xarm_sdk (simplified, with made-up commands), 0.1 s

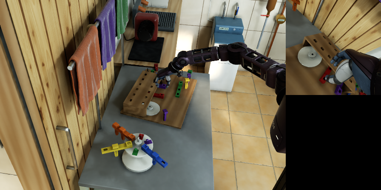R 570 -454 124, -2 0 -100, 100 -3 -2, 35, tips 12 15 104, 20 63 105, 5 63 105, -9 33 56, -18 33 50. Base. Camera 522 777 1093, 9 -76 -65, -99 -14 2
arm.set_servo_cartesian([569.9, -454.5, 123.5, -179.1, -0.2, 88.4])
arm.set_gripper_position(372)
arm.move_thumb(12.5, 15.1, 104.4)
arm.move_index(19.9, 62.8, 105.1)
arm.move_middle(5.1, 63.0, 105.0)
arm.move_ring(-8.5, 33.3, 55.8)
arm.move_little(-18.2, 33.0, 50.3)
base.move(0.0, 0.0, 0.0)

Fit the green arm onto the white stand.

arm.set_servo_cartesian([525.7, -499.1, 97.6, -179.5, -0.1, 85.9])
arm.set_gripper_position(368)
arm.move_thumb(12.1, 15.4, 104.5)
arm.move_middle(5.1, 63.1, 105.0)
arm.move_ring(-8.6, 33.3, 55.9)
arm.move_little(-17.8, 32.3, 50.5)
